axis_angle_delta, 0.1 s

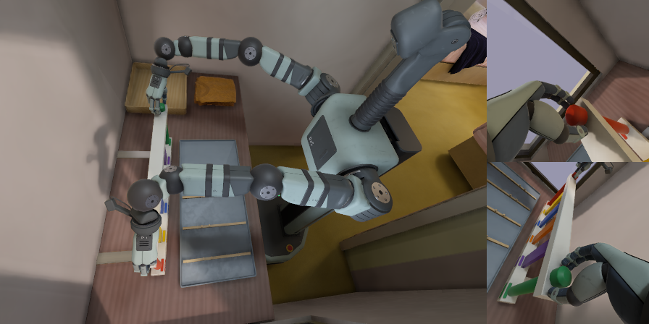R 661 -244 1055, 0 1 -100, 40 92 1, 41, tips 13 13 104, 20 66 105, 5 66 105, -8 34 55. L 663 283 1058, 0 0 -100, -5 -100 0, 41, tips 12 -13 104, 20 -66 105, 6 -66 105, -8 -34 55. Base. Camera 546 392 1727, -22 -49 -84, -98 11 19

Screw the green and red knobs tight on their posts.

right position: -0.1 -0.2 0.1; gripper: 4.1; thumb: 0.0 -0.1 0.0; index: 0.0 0.0 0.0; middle: 0.0 0.0 0.0; ring: 0.0 0.0 0.0
left position: 0.0 -0.1 0.1; gripper: 4.1; thumb: 0.0 0.0 0.0; index: 0.0 0.0 0.0; middle: 0.0 0.0 0.0; ring: 0.0 0.1 0.0
